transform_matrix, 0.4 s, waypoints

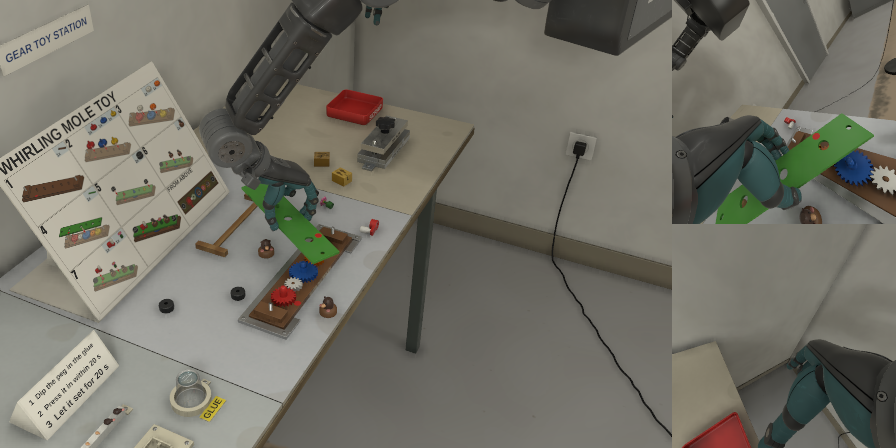R 560 25 200, -1 32 -95, 74 -64 -23, 72, tips 15 -12 123, 16 105 124, 6 44 75, -10 40 66. L 255 634 75, 3 -3 -100, 29 96 -2, 49, tips 16 -14 124, 23 -78 126, 6 -78 125, -10 -43 55. Base. Camera -514 1403 862, 52 -61 -59, -75 -66 1
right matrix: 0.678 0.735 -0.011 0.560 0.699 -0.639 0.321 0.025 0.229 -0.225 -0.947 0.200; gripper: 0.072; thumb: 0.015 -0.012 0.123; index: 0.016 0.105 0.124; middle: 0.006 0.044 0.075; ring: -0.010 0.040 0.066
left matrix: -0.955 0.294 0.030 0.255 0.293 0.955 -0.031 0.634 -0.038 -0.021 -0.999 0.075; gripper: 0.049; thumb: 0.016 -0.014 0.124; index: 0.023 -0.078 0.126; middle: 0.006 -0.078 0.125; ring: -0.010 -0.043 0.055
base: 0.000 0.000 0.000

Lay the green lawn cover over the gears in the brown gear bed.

right index: 0.016 0.106 0.124
left matrix: -0.739 0.673 0.002 0.224 0.673 0.739 -0.033 0.654 -0.024 -0.023 -0.999 0.075; gripper: 0.035; thumb: 0.017 -0.032 0.122; index: 0.023 -0.069 0.125; middle: 0.006 -0.068 0.123
